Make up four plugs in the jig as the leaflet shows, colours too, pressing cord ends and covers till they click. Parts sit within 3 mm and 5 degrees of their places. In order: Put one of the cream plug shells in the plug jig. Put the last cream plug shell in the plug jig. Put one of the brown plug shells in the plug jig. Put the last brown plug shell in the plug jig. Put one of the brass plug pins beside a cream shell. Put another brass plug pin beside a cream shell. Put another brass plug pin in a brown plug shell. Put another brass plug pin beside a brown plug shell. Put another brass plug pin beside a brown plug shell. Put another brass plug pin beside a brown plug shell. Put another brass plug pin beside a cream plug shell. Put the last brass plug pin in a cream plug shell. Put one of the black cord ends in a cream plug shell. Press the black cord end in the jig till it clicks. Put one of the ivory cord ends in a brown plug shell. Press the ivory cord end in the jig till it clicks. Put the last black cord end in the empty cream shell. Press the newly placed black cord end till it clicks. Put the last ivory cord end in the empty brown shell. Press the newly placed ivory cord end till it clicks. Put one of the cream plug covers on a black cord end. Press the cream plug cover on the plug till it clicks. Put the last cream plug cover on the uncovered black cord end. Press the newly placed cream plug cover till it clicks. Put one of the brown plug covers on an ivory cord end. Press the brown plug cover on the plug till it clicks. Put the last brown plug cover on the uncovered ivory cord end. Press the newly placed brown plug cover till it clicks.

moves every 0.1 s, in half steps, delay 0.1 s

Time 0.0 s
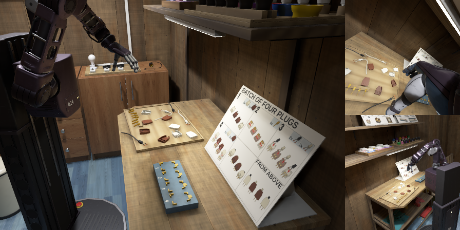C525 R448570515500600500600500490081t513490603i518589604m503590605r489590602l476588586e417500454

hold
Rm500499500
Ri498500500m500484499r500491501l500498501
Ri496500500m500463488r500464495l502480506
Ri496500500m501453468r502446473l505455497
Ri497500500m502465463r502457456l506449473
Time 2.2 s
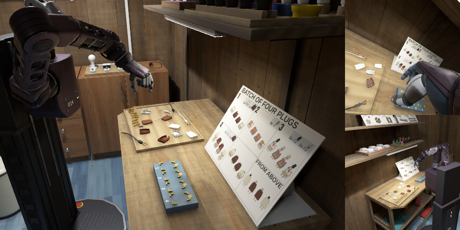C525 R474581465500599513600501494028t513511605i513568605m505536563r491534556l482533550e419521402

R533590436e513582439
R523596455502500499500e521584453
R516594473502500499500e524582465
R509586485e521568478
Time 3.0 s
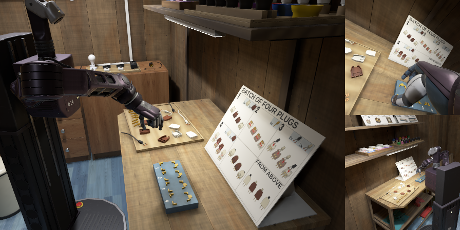C525 R480608453500599516600501495029t513511605i512568605m505536563r491534556l482533550e425543391

hold
hold
hold
R499498504
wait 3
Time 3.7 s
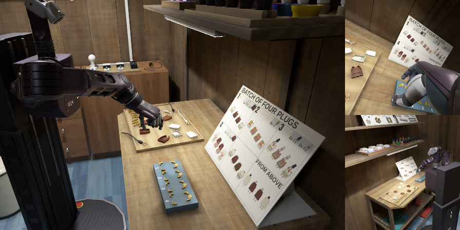C525 R480608454500599516600501494029t513511605i512568605m505536563r491534556l482533550e425543391

B498501504
B493503515
B485506531
B478508546
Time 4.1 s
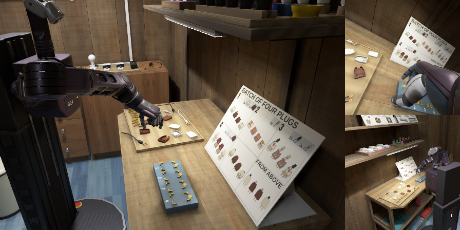C525 R480608458500599516600501497029t513511605i512568605m505536563r491534556l482533550e426543393

B472510556
B468512565
B465513571
B465512572
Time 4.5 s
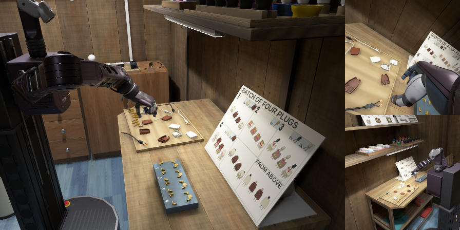C525 R472607483497599515599501515029t513511605i512568605m505536563r491534556l482533550e430543408

B465512571
B468511565
B473510556
B478508545
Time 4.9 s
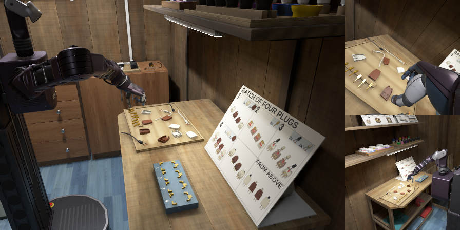C525 R457607510494599514594501535029t513511605i512568605m505536563r491534556l482533550e432543429

B486506530
B493503516
hold
hold
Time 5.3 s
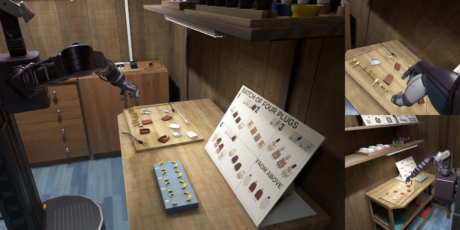C525 R450607520493599514591500542029t513511605i512568605m505536563r491534556l482533550e431543439

hold
hold
R521498494
R551500482502500501500e495524474
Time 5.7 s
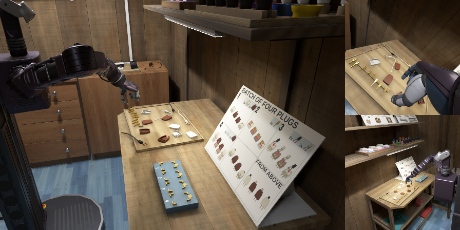C525 R451607519493599514591501542029t513511605i512568605m505536563r491534556l482533550e431543439

R585500469505498503500e495536464
R608502461507498502500
R623506457507498502500
R627516456506498500500
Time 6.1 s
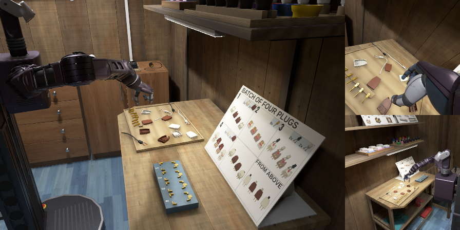C525 R470608513490598517590501543029t513511605i512568605m505536563r491534556l482533550e430549433

R627532456506498500500
R617550459506500500500
R593568467506500500500
R570580475
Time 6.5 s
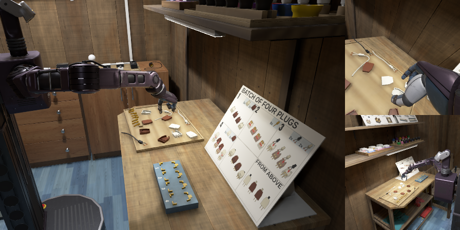C525 R497618503488597522590501544029t513511605i512568605m505536563r491534556l482533550e435559437

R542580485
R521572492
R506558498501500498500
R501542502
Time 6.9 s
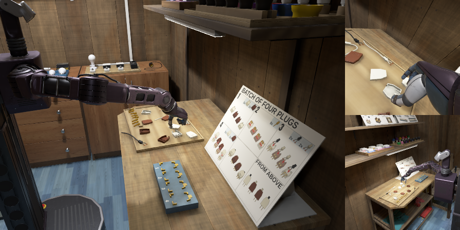C525 R503631501488597523590500544029t513511605i512568605m505536563r491534556l482533550e437567441

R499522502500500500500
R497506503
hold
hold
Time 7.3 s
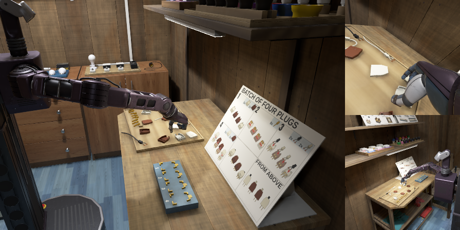C525 R503636501488597523590500544029t513511605i512568605m505536563r491534556l482533550e438571442

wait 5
R502490491
R508484481
R513486472500502500500
R512496468
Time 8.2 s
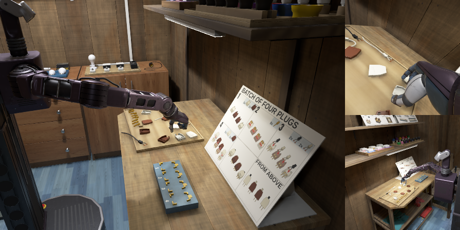C525 R504634499488597523590500544029t513511605i512568605m505536563r491534556l482533550e437571441

R508506477
R503514489
R499510498
hold
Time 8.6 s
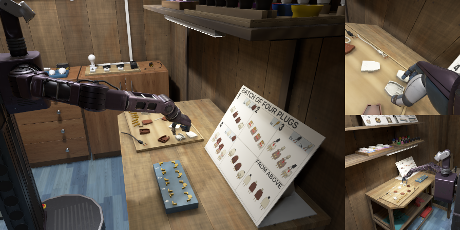C525 R507635495488597523590500544029t513511605i512568605m505536563r491534556l482533550e437573440

hold
hold
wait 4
R495506503499502498500
R493514504
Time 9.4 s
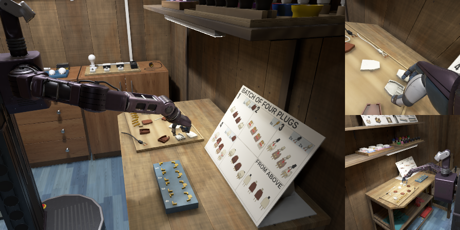C525 R507636495489597523590500543029t513511605i512568605m505536563r491534556l482533550e437573440

R492518502
R494518502e501502504
R496512501
R499508502
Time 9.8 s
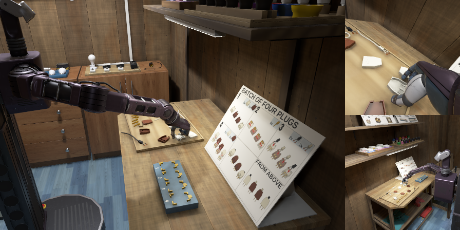C525 R506640495489597523590500543029t513511605i512568605m505536563r491534556l482533550e437574441

hold
hold
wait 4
R496496501
hold
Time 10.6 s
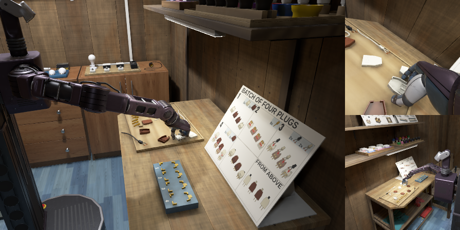C525 R506641495489597523590500543029t513511605i512568605m505536563r491534556l482533550e437574441

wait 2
Rt500506500i500495500
hold
Ri500495500
Rt500504500i500496500
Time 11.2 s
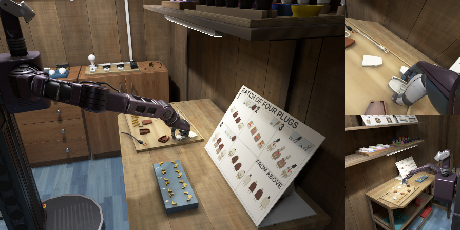C525 R506641495489597523590500543023t513515605i512565605m505536563r491534556l482533550e437574441

Rt500504500i500496500
Rt499500500i500499500
Rt500504499i501495499m500500498r500500499
Rt500505499i501494499m500500497r500500497l500500498
R498496501t501507499
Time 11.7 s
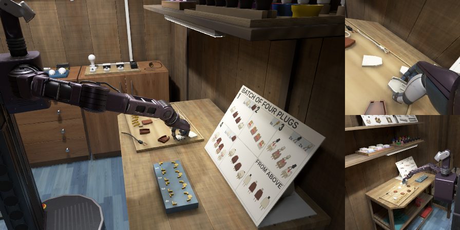C525 R506641495489597523590500543020t513517605i513562605m505537562r492534555l482533550e437574441

R498490501m500500497l500500498
R498480501m500500497r500500498l500500498
R496468501r500500498
R496470501m500500498r500500498l500500498
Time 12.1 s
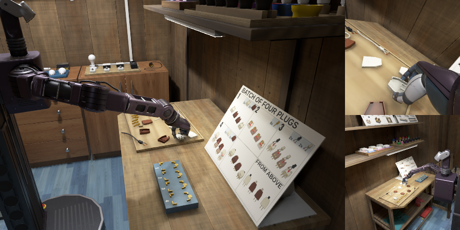C525 R506638495489597523590500543019t513517605i513562605m505537558r492534552l482533547e437572440

R496482501
hold
hold
Rm500501499r500501499l500501500
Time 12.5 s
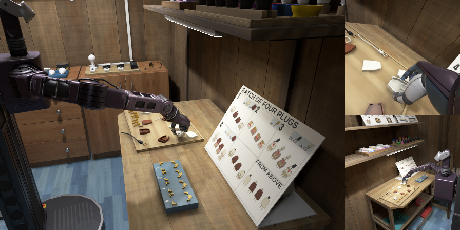C525 R506635495489597523590500543019t513517605i513562605m505537556r492533551l482533545e437571440

R498494501
R497474497500502500500
R496456486500508500500
R495458456496524499500
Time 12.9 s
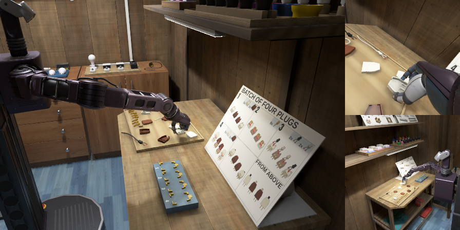C525 R506632494489597523591500542020t513517605i513562605m505538556r492534550l482534545e436570439

R495472425494540500500
R494486406493550498500e469480446
R492496401493552498500e464502441
R492498401495554497500e468510449
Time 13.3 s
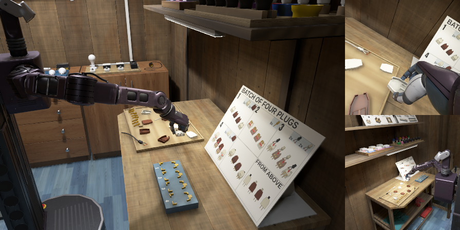C525 R505627478497598521599500514020t513517605i513562605m505538556r492534550l482534545e432563431

R494498400495554497500
R494498400497554497500
R494498400499554496500
R493498403499554496500
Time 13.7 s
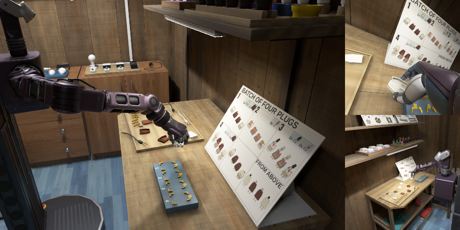C525 R505627457507598519597498476020t513517605i513562605m505538556r492534550l482534545e425565420

R493500403501554496500
R495500402502554493500
R494500400502554493500
R494500400505554495500
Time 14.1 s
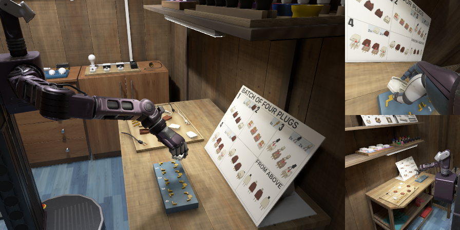C525 R504627436517597515581495441020t513517605i513562605m505538556r492534550l482534545e419567414

R495498402507554494500
R492498401507552494500
R493500403508550492500
R495500410508548492500
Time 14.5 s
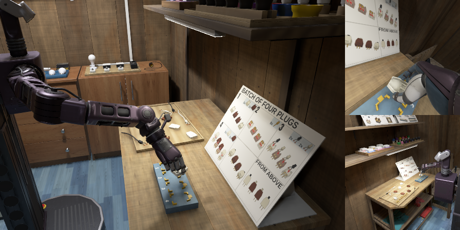C525 R503627413528595512549497413020t513517605i513562605m505538556r492534550l482534545e416569411

R496500422509542494500
R496510437507534494500
R496520453505526495500
R497530474501514498500e513504511
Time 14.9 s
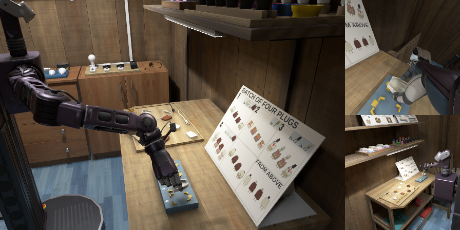C525 R503629400534594510527500404020t513517605i513562605m505538556r492534550l482534545e416569411

R498530492
R499520502500500500500
hold
hold
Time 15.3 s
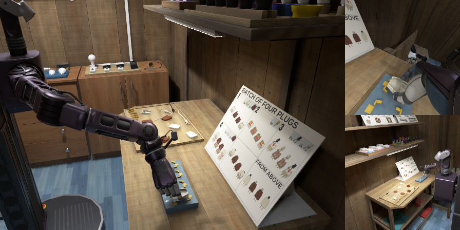C525 R503634397535593509523501403020t513517605i513562605m505538556r492534550l482534545e418570413

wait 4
R499504502
R499508502
R499508502
R499506502499500502500
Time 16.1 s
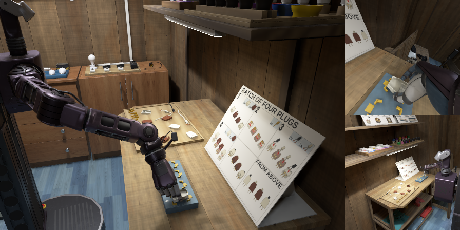C525 R503635398535593509524501403020t513517605i513562605m505538556r492534550l482534545e418571413

R499504502
R497502503499500504500
R499502502497500511500
R501500502496500518500
